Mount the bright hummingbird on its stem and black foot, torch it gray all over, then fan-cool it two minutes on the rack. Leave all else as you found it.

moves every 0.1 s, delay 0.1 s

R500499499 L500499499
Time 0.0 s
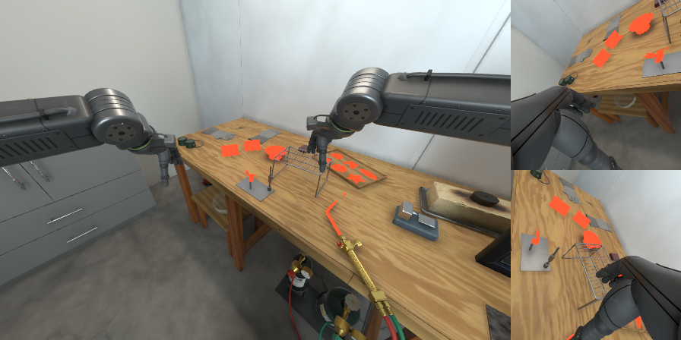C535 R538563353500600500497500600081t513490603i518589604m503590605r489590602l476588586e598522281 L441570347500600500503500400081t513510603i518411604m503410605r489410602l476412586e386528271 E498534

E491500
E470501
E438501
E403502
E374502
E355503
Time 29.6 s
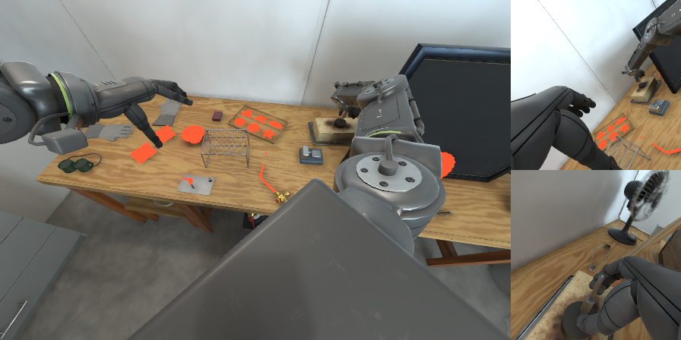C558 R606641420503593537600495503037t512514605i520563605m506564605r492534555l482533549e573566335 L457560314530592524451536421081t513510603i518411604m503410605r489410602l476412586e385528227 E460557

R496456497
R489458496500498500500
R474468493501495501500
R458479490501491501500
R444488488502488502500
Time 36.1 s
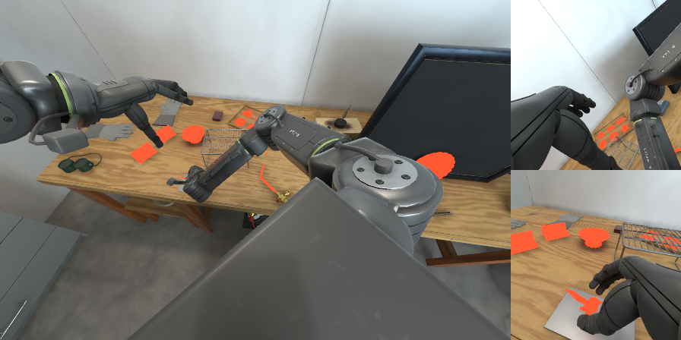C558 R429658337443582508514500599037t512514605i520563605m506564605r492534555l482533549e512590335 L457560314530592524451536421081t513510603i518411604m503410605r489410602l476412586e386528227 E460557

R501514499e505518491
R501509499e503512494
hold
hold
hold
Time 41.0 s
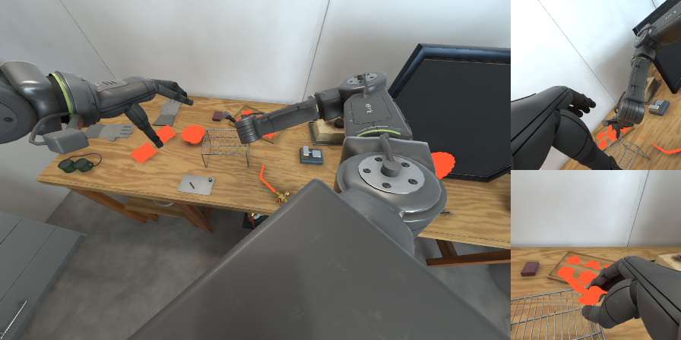C558 R485628379454582534559500581012t512527604i520552605m505552605r491535547l482535543e562567341 L457560314530592524451536421081t513510603i518411604m503410605r489410602l476412586e386528227 E460557

R560488537500518500500
R561489534500518500500
R563490529500518500500
R566491523501518500500
R569493518501517500500
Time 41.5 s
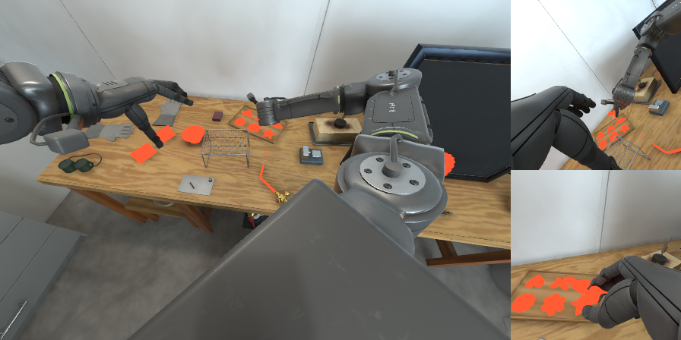C558 R508624394463582543576501565012t512527604i520552605m505552605r491535547l482535543e573562336 L457560314530592524451536421081t513510603i518411604m503410605r489410602l476412586e386528227 E460557

R571493514500517499500
R571494512500516499500
R571494511500516499500
R571494510500516500500
R571494511501517500500t500509498r500501500
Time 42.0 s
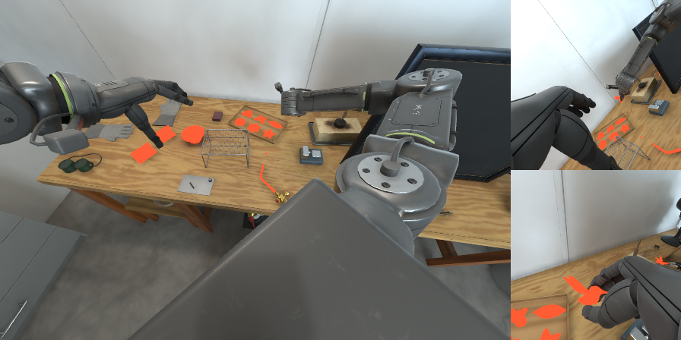C558 R535622401473582551589500546012t512527604i520552605m505552605r491535547l482535543e584559329 L457560314530592524451536421081t513510603i518411604m503410605r489410602l476412586e386528227 E460557

R571494511501517500500
R571494511500517500500
R571494511500516500500
R571494511500516500500
R571494511500516499500
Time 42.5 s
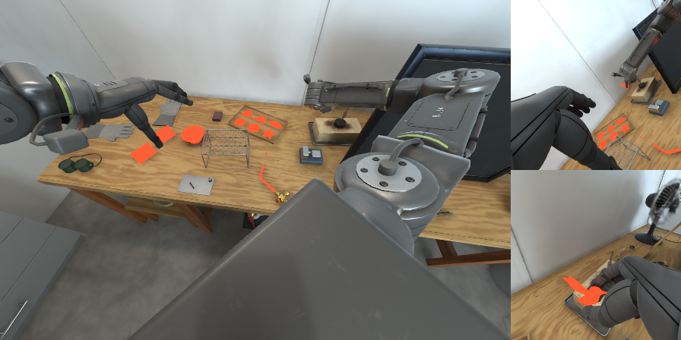C558 R563620406485582555597501526013t512527605i520552605m505552605r491536547l482535543e591555322 L457560314530592524451536421081t513510603i518411604m503410605r489410602l476412586e385528227 E460557

R571494511500517499500
R571493511500517499500
R571493511501517500500
R568494511501516500500
R555500508501513500500
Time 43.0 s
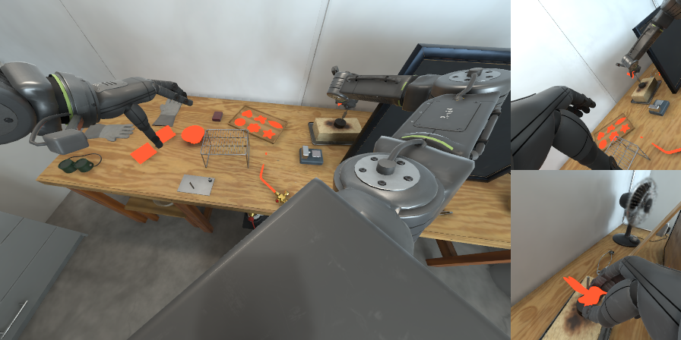C558 R593618412498582557600501502013t512527605i520552605m505552605r491536547l482535543e593554320 L457560314530592524451536421081t513510603i518411604m503410605r489410602l476412586e385528227 E460557

R538506505
R520508502500505499500
hold
hold
hold
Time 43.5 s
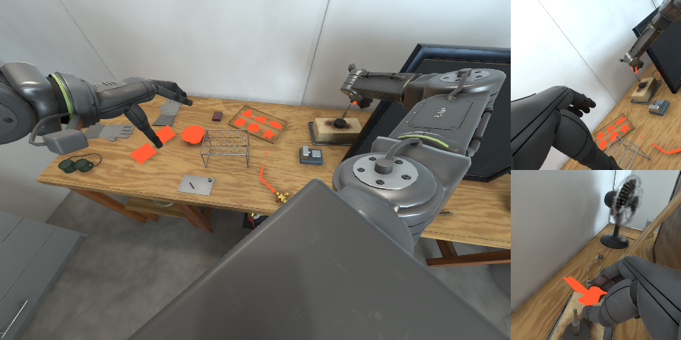C558 R606620414504582557600500493012t512527605i520552605m505552605r491536547l482535543e591555321 L457560314530592524451536421081t513510603i518411604m503410605r489410602l476412586e385528227 E460557

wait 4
R499498498
hold
hold
hold
R500500502
R501500506
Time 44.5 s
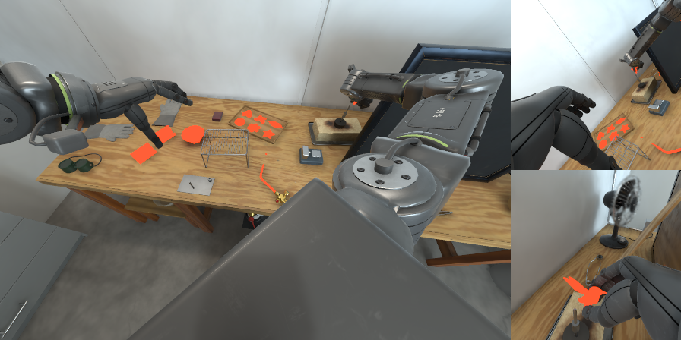C558 R606620414505582557600500492012t512527605i520552605m505552605r491536547l482535543e591555322 L457560314530592524451536421081t513510603i518411604m503410605r489410602l476412586e385528227 E460557

R502502511
R503503514
R502507512
R501510508
R500511503
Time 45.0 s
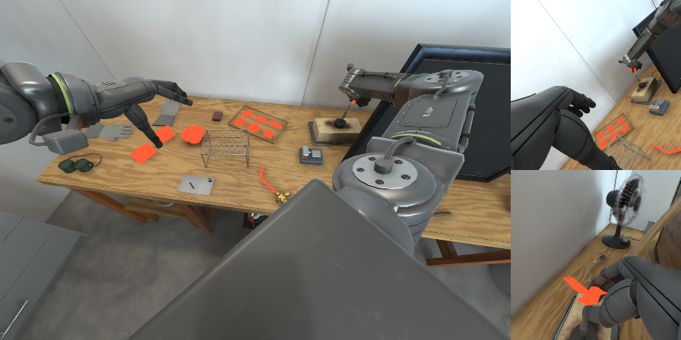C558 R606622418504582557600500492013t512527605i520552605m505552605r491536547l482535543e588557325 L457560314530592524451536421081t513510603i518411604m503410605r489410602l476412586e385528227 E460557

R500509500
R500506499
hold
hold
hold
